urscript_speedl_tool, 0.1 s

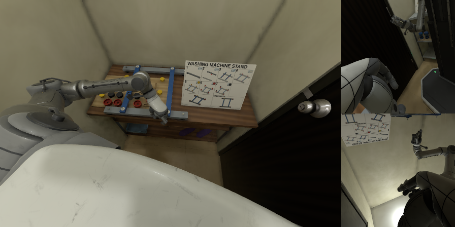R 280 526 -153, 49 -82 28, -60 -9 80, 104, tips 9 -10 133, 25 112 135, 7 113 135, -11 113 131. L -67 582 311, -4 99 -14, -78 5 62, 21, tips 15 -25 122, 17 -77 124, 7 -47 80, -11 -44 71. Base. Camera 718, 0 85 52, 100 0 0

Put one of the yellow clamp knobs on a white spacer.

speedl(in_tool([-0.009, -0.005, -0.004, 0.00, 0.00, 0.00]), a=5) # right
rq_move(0) # right
set_thumb([0.000, 0.000, 0.000]) # right
set_index([0.000, 0.000, 0.000]) # right
set_middle([0.000, 0.000, 0.000]) # right
set_ring([0.000, 0.000, 0.000]) # right
speedl(in_tool([0.011, -0.003, -0.003, 0.00, 0.00, 0.00]), a=5) # left
rq_move(203) # left
set_thumb([0.000, 0.000, 0.000]) # left
set_index([0.000, 0.000, 0.000]) # left
set_middle([0.000, 0.000, 0.000]) # left
set_ring([0.000, 0.000, 0.000]) # left
set_base([0.000, 0.000, 0.00])
